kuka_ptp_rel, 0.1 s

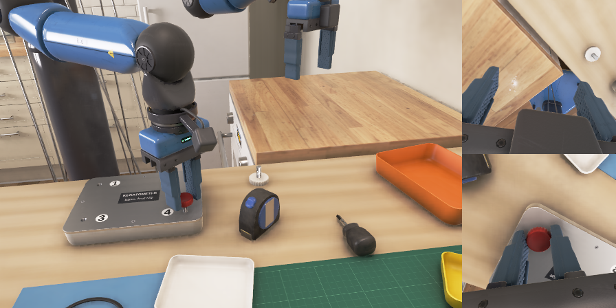R joints -15 31 57 0 -87 -168, 594 -78 62, 0 0 -100, 4 -100 0, 29. L joints 3 29 86 0 -115 -3, 589 246 206, 0 0 -100, 0 -100 0, 94. Torso joints 817. Base. Camera 983 -314 371, -67 58 -47, 67 74 -4

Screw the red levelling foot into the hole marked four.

R: PTP_REL {A1 -0.09, A2 -0.03, A3 0.06, A4 -0.13, A5 -0.01, A6 2.17}
R: GRIP(23.2)
L: PTP_REL {A1 0.05, A2 -0.02, A3 0.02, A4 0.02, A5 0.00, A6 -0.04}
